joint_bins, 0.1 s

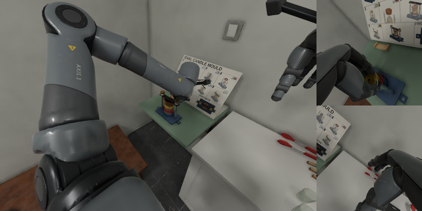R joints 113 42 -62 84 -99 98 -114, 500 69 394, 0 0 -100, 100 0 0, 96, tips 17 -13 122, 29 106 124, 6 107 125, -18 107 121. L joints -32 134 21 122 77 -67 114, 520 403 157, -1 2 -100, -50 -87 -1, 20, tips 17 -27 123, 25 -62 125, 6 -64 124, -14 -43 57. Torso joints 625. Camera 104 67 541, 49 60 -63, 77 -64 0

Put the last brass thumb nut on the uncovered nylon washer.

128 128 128 127 128 128 128 255 128 128 128 128 128 128 128 128 128 128 128 128 135 119 121 132 119 135 116 12 128 128 128 128 128 128 128 128 128 128 128 128 127
